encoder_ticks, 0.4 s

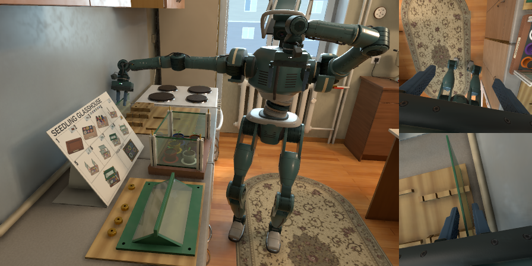R joints 68 90 -81 27 -53 79 -83, 268 -798 113, 41 9 -91, 25 -97 2, 26. L joints 126 21 -96 90 -57 97 -111, 413 53 344, 0 0 -100, 0 -100 0, 110. Torso joints 408. Base. Camera 1432 73 596, -85 -30 -42, -34 94 2
2823,3074,1121,2354,1441,2943,1107,26,3478,2292,955,3073,1402,3153,786,110,408,0,0,2048

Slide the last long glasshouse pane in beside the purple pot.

2815,3078,1114,2363,1453,2935,1107,0,3478,2292,954,3073,1402,3153,786,110,408,0,0,2048
